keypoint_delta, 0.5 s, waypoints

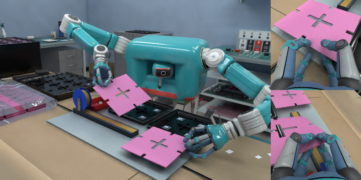R -132 311 998, 15 49 -86, -92 38 5, 8, tips 0 -11 122, 9 0 123, 0 10 123, -7 0 123. L 190 431 721, -88 47 7, -28 -62 73, 32, tips 0 23 123, 22 0 123, 0 -23 123, -22 0 123. Base. Camera 1219, 1 31 95, 100 -2 0

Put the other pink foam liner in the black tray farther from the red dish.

R500500500493503500507497500t500503498i495498498m500496498r504498498 L484504501503509490496493509t500494500i494500500m500506500r506500500 B500500499
